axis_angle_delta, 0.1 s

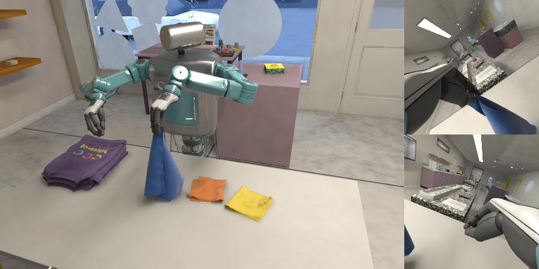R 646 -116 1094, 30 41 -86, 95 -8 29, 0, tips 14 43 123, 22 51 126, 3 50 125. L 645 129 1140, 34 -10 -93, -94 -4 -34, 0, tips 13 -43 124, 22 -48 125, 3 -49 126. Base. Camera 1458 607 1618, -82 -31 -48, -33 94 -4

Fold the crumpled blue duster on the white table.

right position: 0.6 -0.5 1.4; rotation: -0.90 -0.26 -0.34 5.9; thumb: 0.0 0.2 -0.1; index: 0.0 -0.2 -0.1; middle: 0.0 0.0 0.0
left position: 0.5 0.1 -1.1; rotation: -1.00 -0.05 0.00 6.3; thumb: 0.7 -3.5 -1.9; index: -0.4 2.2 -1.2; middle: 0.2 1.2 -0.8
base: 0.0 0.0 0.0
